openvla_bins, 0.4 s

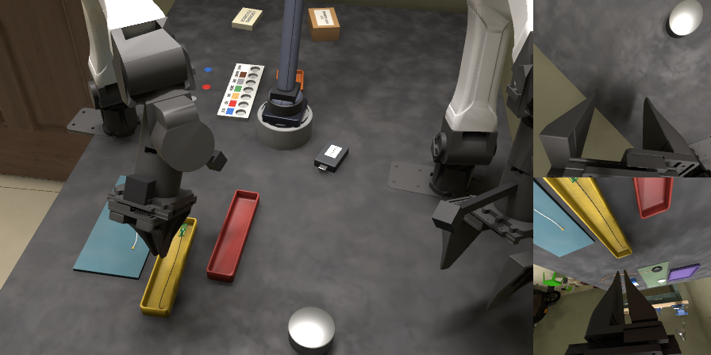R -139 93 765, -21 95 24, 93 27 -27, 8. L 237 120 680, -10 88 47, -43 -46 77, 75. Camera 688, 0 -72 -69

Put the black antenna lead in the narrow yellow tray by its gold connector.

128 125 128 129 128 128 26 128 128 128 128 128 128 255
